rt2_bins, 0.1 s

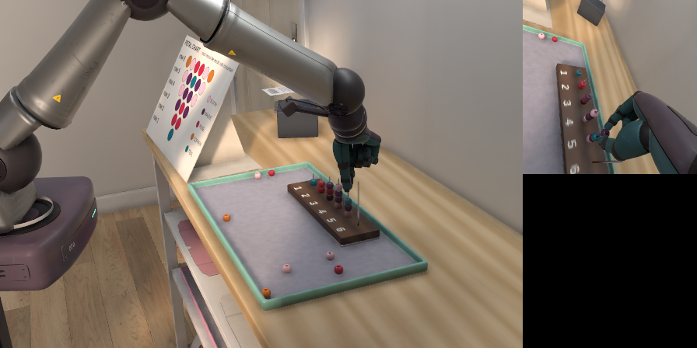R 614 210 100, 0 -1 -100, 31 95 -1, 3, tips 15 34 125, 16 59 126, 7 45 63, -10 43 56, -22 41 51. Camera 521 -921 598, -6 92 -39, 100 4 -5

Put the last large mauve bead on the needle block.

0 128 128 126 128 128 128 255 128 128 128 128 128 128 128 128 128 128 128 128 128 128 128
